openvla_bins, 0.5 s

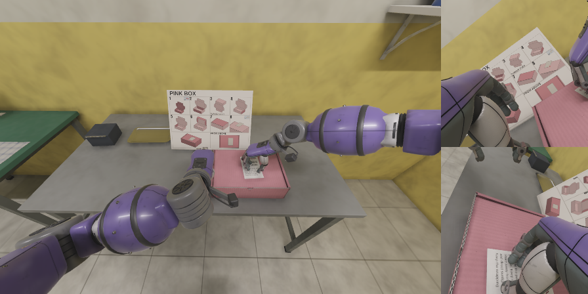R 132 86 591, 3 76 65, -91 -25 33, 28, tips 15 26 125, 21 67 125, 4 73 127, -13 68 122. L -39 70 495, 0 34 94, 0 94 -34, 50, tips 15 -14 125, 21 -79 125, 4 -79 125, -13 -80 122. Base. Head 0 45. Camera 580, 0 -71 -71

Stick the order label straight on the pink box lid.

129 136 114 128 128 128 68 128 128 128 128 128 128 128 125 127 128 128 128 128 128 128 128 128 128 134 128 128 128 128 128 128 128 128 128 128 128 128 128 128 128 128 128
